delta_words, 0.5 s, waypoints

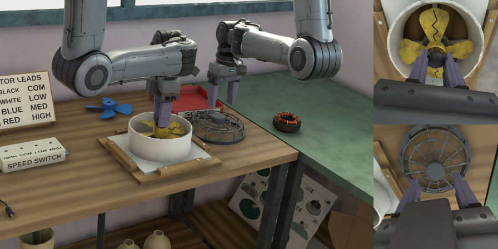R 168 595 1443, 0 100 0, 83 0 56, 62. L -5 592 1269, 0 100 0, 38 0 -92, 30. Base. Camera 696, 5 43 90, 99 -11 0

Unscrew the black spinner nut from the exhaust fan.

R right 0 tipaway 0 L up 2 away 1 ccw 47 close 30 B500500500
